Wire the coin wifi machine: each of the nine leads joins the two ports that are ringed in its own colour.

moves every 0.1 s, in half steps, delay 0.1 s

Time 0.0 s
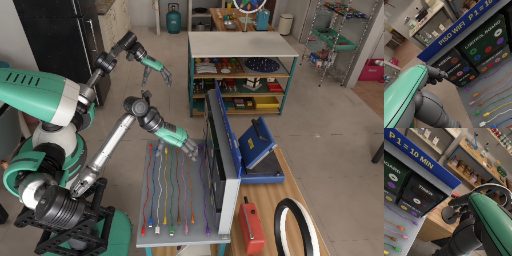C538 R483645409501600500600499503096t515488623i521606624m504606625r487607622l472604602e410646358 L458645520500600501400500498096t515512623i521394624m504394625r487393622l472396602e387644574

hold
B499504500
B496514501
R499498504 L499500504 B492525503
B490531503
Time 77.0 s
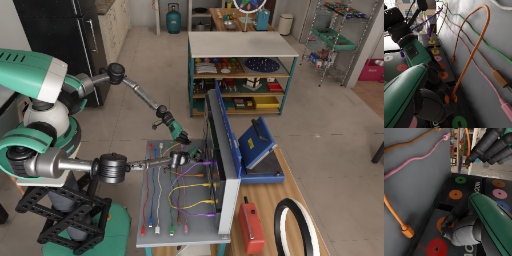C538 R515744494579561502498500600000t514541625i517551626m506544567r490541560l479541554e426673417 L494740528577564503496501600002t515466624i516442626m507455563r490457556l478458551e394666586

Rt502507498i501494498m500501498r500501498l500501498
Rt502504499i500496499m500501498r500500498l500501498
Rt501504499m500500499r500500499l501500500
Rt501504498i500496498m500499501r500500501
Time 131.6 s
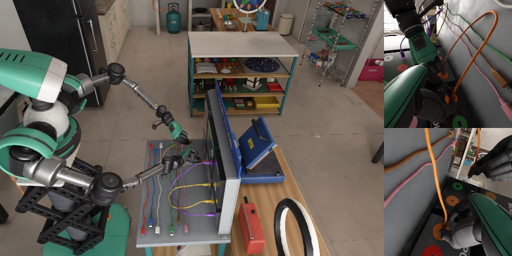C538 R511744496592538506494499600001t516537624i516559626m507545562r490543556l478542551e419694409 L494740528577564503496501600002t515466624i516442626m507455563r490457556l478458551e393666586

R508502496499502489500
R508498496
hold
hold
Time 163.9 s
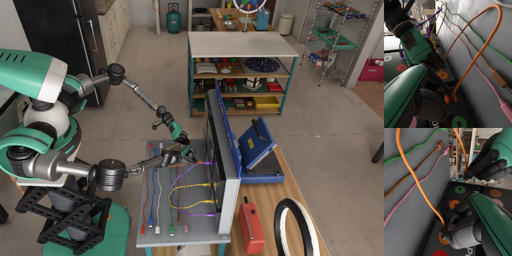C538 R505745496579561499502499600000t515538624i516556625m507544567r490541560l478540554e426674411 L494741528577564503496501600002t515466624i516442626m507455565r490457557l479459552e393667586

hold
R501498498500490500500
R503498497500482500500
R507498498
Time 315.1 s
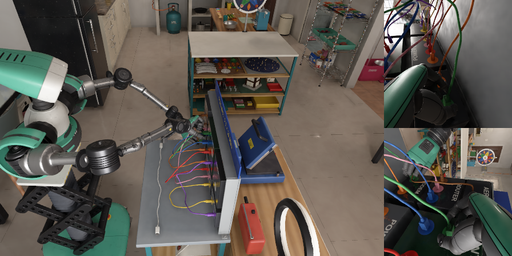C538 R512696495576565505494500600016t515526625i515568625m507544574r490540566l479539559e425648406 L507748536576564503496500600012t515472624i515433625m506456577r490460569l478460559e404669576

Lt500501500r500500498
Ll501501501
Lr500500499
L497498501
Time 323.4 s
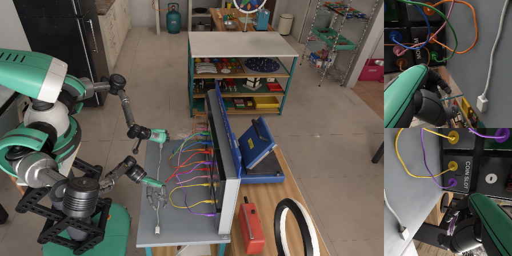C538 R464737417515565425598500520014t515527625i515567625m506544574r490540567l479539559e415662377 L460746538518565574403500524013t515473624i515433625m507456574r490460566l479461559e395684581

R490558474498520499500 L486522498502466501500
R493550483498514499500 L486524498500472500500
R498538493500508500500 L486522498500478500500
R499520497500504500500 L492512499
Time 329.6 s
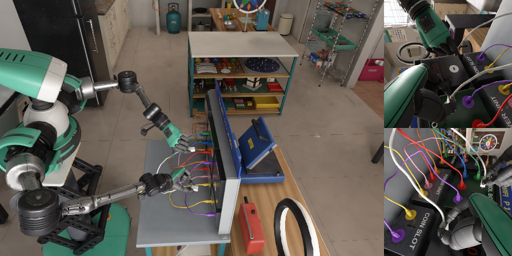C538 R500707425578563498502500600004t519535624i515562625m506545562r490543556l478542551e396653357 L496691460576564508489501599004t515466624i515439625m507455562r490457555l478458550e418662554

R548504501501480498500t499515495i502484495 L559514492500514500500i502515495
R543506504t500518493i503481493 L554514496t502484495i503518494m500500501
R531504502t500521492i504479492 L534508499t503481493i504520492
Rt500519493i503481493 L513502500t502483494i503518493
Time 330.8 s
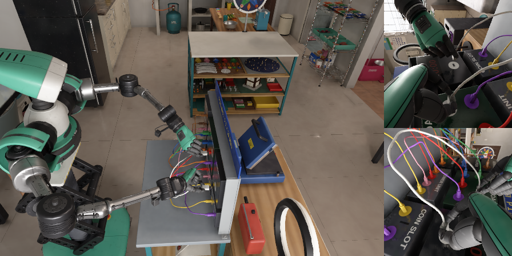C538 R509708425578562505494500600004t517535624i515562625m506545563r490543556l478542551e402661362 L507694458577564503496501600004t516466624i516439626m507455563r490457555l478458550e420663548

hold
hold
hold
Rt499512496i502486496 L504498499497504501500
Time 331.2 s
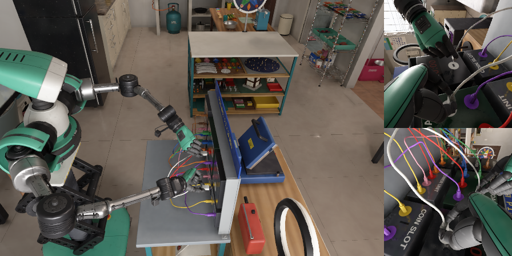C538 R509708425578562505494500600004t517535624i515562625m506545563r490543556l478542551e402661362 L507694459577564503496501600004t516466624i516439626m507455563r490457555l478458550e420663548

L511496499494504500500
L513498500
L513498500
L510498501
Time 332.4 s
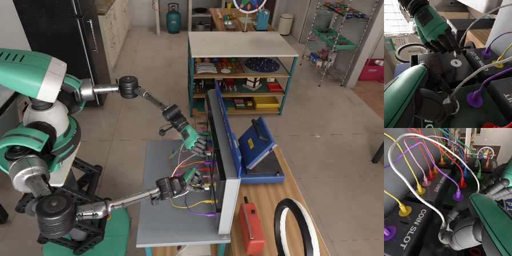C538 R509708425578562505494500600004t515535624i515562626m506545563r490543556l478542551e402661361 L511694458576564500498503600003t517466624i517439626m507455563r490457555l478458550e420664546

Lt501475490i503525489
R502500501 L506502502t502473488i503527487
L508502502503502499500t502469485i504532484
L510502503506506500500t503468485i504533483
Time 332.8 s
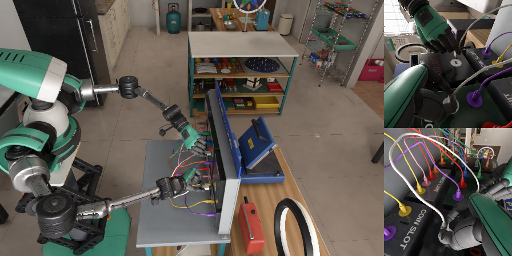C538 R509708425578562505494500600004t515535624i515562626m506545563r490543556l478542551e402661362 L511694458577564499499503600003t517465624i517440625m507455563r490457555l478458550e420664546

L511500506508508501500
L513500506508508501500
L515502507506506500500t502468484
L516502507506504500500
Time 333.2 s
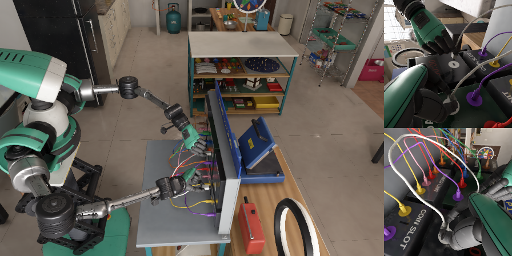C538 R508708425578562505494500600004t515535624i515562626m506545563r490543556l478542551e402661362 L512694459576565498505498600002t518465624i516440625m507455563r490457555l478458550e421664544

L516502507504502499500
L516502507503500499500
hold
Lt500469485i507534483
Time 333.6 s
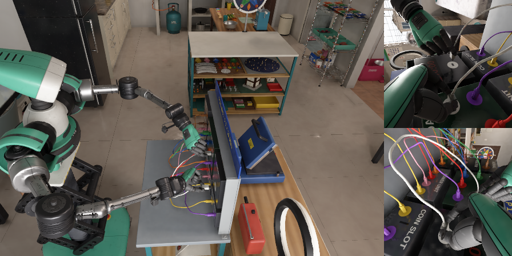C538 R508708425578562505494500600004t515535624i515562626m506545563r490543556l478542551e402661362 L512694459576565498506495600002t519464624i516439625m507455563r490457555l478458550e421663543

hold
L516504507t500466482i508537479
L518504508t500465481i508538478
L520504511
L523504512t499465482
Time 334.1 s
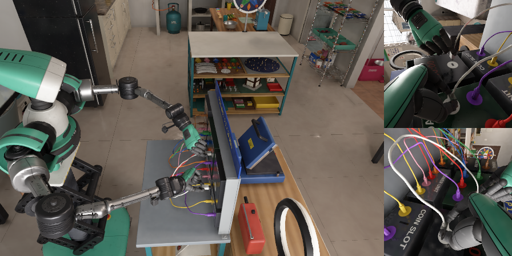C538 R508708425578562505494500600004t515535624i515562626m506545563r490543556l478542551e402661362 L512694459576565498506495600001t519463623i516439626m507455563r490457555l478458550e421664543

Rt500512497i503485495 L525504512
R506504502499500502500 L525504512t502465481
R506504502 L528504511
hold
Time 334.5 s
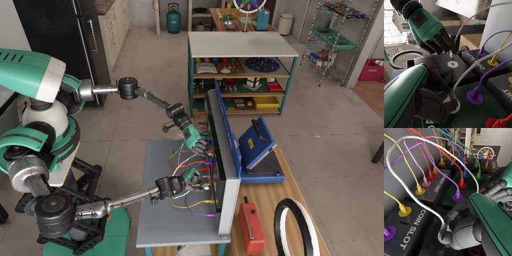C538 R508708425578563505494500600004t513534625i517561625m506545563r490543556l478542551e402660362 L513694459576565498506495600001t521462623i516438626m507455563r490457555l478458550e421664542

hold
Rt503514495i501487495 L522506511
hold
L522506511
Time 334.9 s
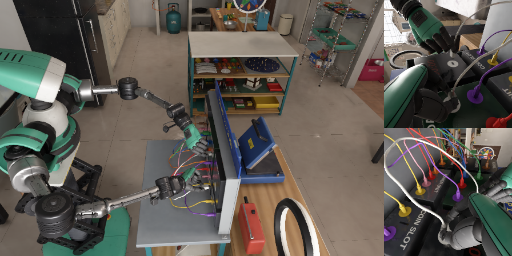C538 R508708425578563505494500600004t514535625i516561625m506545563r490543556l478542551e402660362 L513694459576565498507495600000t522461622i516437626m507455563r490457555l478458550e421664542

L523506514
hold
L525506514
hold
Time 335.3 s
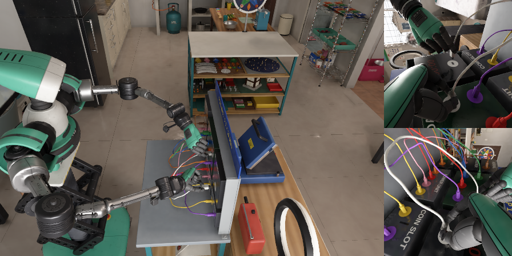C538 R508708425578563505494500600004t514535624i515561625m506545563r490543556l478542551e402660362 L514694459576565498507495600000t522460622i516436626m507455563r490457555l478458550e421664542

L527504513
Lt498470484
hold
hold
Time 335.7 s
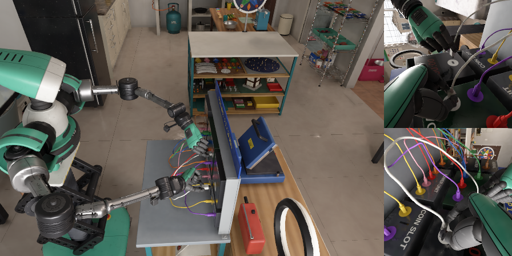C538 R508708425578563505494500600004t514535624i515561625m506545563r490543556l478542551e402660362 L514693459576565498507495600000t523457621i515434626m507455563r490457555l478458550e421664541

hold
L517506514
L514506515
L514508515e500494506
L513506517
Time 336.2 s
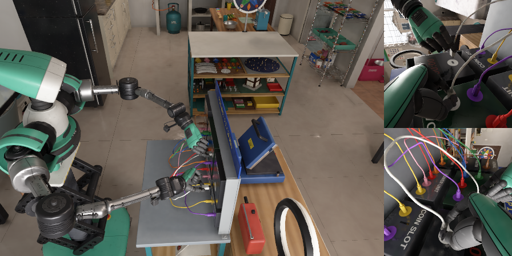C538 R508708425578563505494500600004t514535624i515561625m506545563r490543556l478542551e402660362 L514694460576565498507495600000t523456621i515433626m507455563r490457555l478458550e421663543

hold
hold
Lt498475486
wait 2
Rt504514496i502487496 L513504517
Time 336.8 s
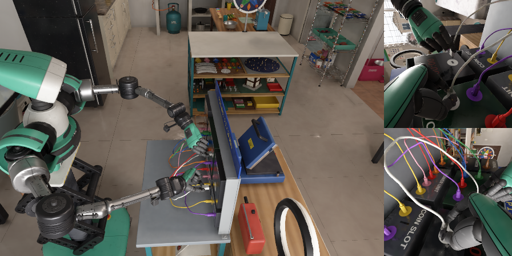C538 R508708425578563505494500600004t514535624i515561625m506545563r490543556l478542551e402661362 L514694460576565498507496600000t523455620i515432626m507455563r490457555l478458550e421663543

L511504518
L512504521
L512504521
hold
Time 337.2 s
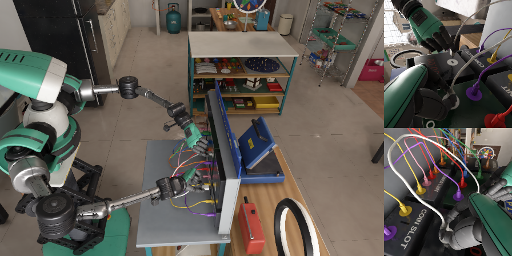C538 R509708425578563505494500600004t516535625i515562625m506545563r490543556l478542551e402661362 L514694461576565497507496600000t521455621i515431626m507455563r490457555l478458550e421663544

hold
Rt500513496
hold
hold
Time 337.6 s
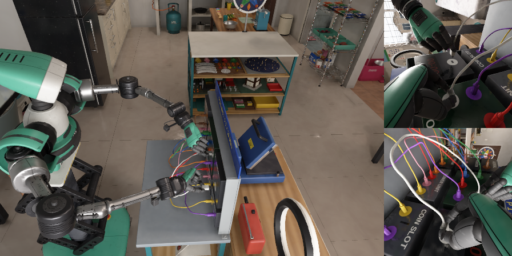C538 R509708425578563505494500600004t515535625i515562625m506545563r490543556l478542551e402661362 L514694461576565497507496600000t520456621i515431626m507455563r490457555l478458550e421663544

L515504518t501476487i509544479
L518506516
L520506517t501477488i508543480
L522506518
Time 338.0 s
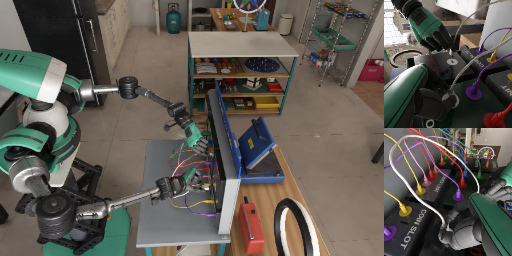C538 R508708425578563505494500600004t515535625i515562625m506545563r490543556l478542551e402661362 L514694461576565497507496600000t521456621i514432626m507455563r490457555l478458550e421664543

hold
hold
L511504512t500478488i507542481
L502502507
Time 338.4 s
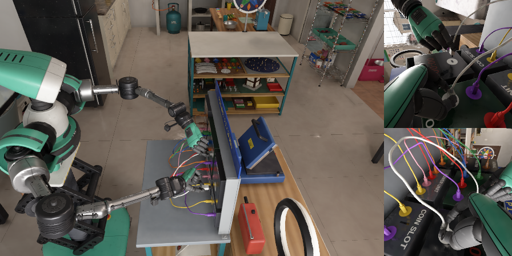C538 R508708425578563505494500600004t515535625i515562625m506545563r490543556l478542551e402661362 L514694461576565497507496600000t521456621i515432626m507455563r490457555l478458550e421664543

L495502503
L489500501
L489500501t502476487
hold
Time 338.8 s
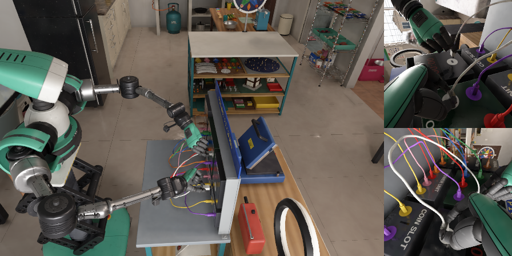C538 R509709425578563505493500600004t515535625i515562625m506545563r490543556l478542551e402661362 L514694460577564499506496600000t520458622i515433626m507455563r490457555l478458550e421663544

Lt503474486i508539482
hold
Lt503476487i507538483
L497498501t503477488i507536485
L500498500t502483492i504527491
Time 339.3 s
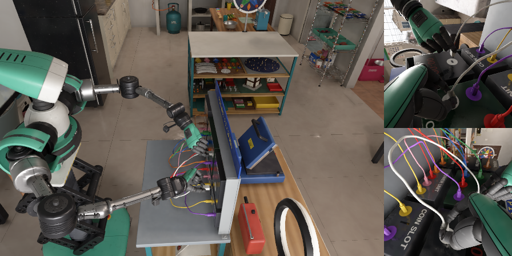C538 R509709425578563505494500600004t515535625i515562625m506545563r490543556l478542551e402661362 L514694460576564499506495600000t520459622i515434626m507455563r490457555l478458550e421663544

L500500500500500500500t500493498i501509498
L496500501498498499500t499499500i500499500
L490502499498494499500t499500500i500498500
L483504494496492501500t500501499i500498499
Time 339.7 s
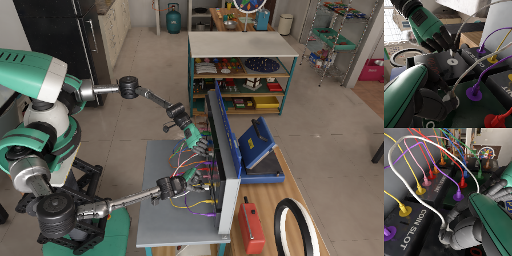C538 R509708426578563505493500600004t515535625i515562625m506545563r490543556l478542551e402661362 L513694460577564500504496600002t519461623i514432627m507455563r490457555l478458550e421663544

L480504491494490500500t500501499i500498499
L480502491494490500500t496505501i501508499m499501511r501503511l501503509
L485502493496492499500t496507502i501507500e498490508
L493500496498496499500t496506502
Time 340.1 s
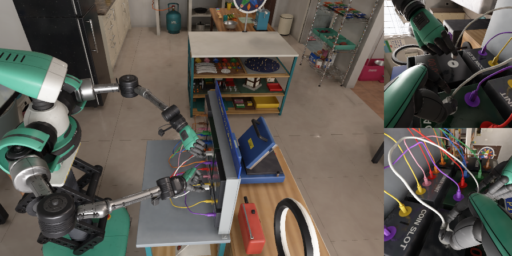C538 R509708425578563505494500600004t515535625i515562625m506545563r490543556l478542551e402661362 L509695458577564502497500600004t517466624i515436626m506457571r490460564l479461557e420662546

Li501506500m500500503
Li500506500
Li501506500
L502500501i501506500
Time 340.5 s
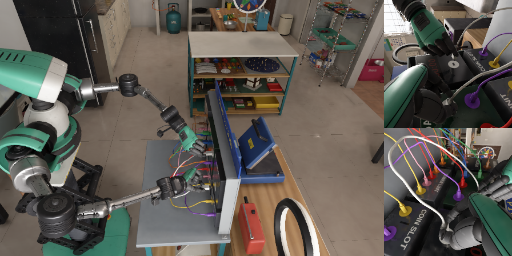C538 R509708426578563505494500600004t515535625i515562625m506545563r490543556l478542551e402660362 L509695458577564502497500600004t515469625i516443626m506456574r491460566l479461559e420661546

L504500501i501506500
L508500502t501490497i501510496m500500499r500500499
L510500503t502479493i503520491m500500497r500500497l500500498
L511500504t503473490i505526487l501500497
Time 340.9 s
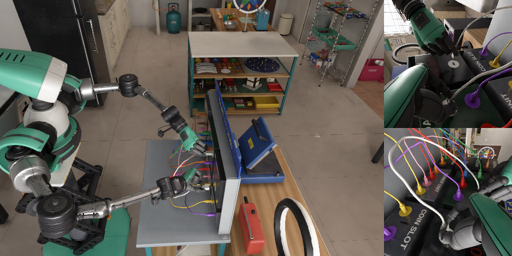C538 R509708425578563505494500600004t515535625i515562625m506545563r490543556l478542551e402660362 L510695458576564502497500600000t516464623i517448625m506456573r491460565l479461559e420662545

L513500506m500500497r500500497
L516502507m500500497r499500497l501499497
L522500509m500500497
L525500512m500500497r500500497l500500498
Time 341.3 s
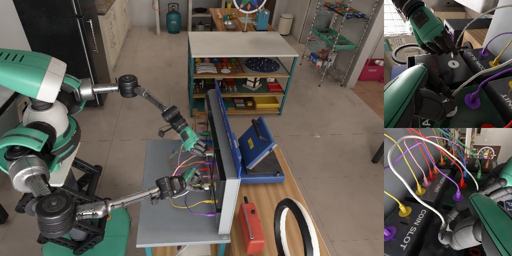C538 R508708425578563505494500600004t515535625i515562625m506545563r490543556l478542551e402660362 L511695458576565502498500600000t517462623i517448626m506456569r490460561l479460555e421662545

L529502514m500500497r500499497l500500498
L531502514
L533502515t500477490m500500497r500499497l500499498
hold
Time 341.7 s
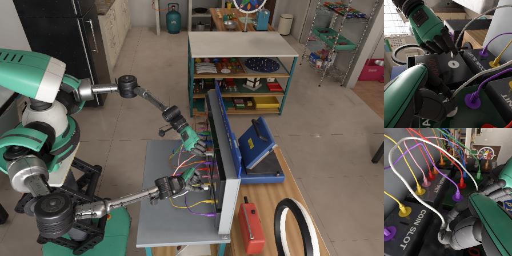C538 R508707425578562505494500600004t515535625i515562625m506545563r490543556l478542551e402660362 L511695458576565501498500600000t518462624i517448625m506456566r490459558l479460553e421662544

hold
R517506506499502504500 L516502507501498498500t500477490i504525487m500499498r500499499l500499499
R524504510498504508500 L501500503500500500500i504524488
R524502510 L500500500t499485494i502516492m500500502r500500501l500500501
